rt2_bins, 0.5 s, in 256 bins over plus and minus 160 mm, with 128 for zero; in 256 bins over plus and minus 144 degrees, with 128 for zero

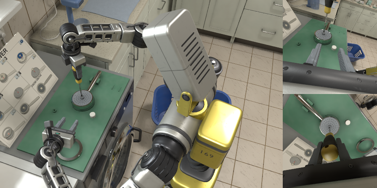R 547 -37 1073, 0 0 -100, -90 43 0, 33. L 468 145 994, 23 -91 -34, -97 -25 0, 44. Base. Camera -57 604 1996, 26 -57 -78, -89 -46 3

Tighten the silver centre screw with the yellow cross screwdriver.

0 128 128 134 128 128 169 202 128 128 128 128 128 128 154 128 128 128
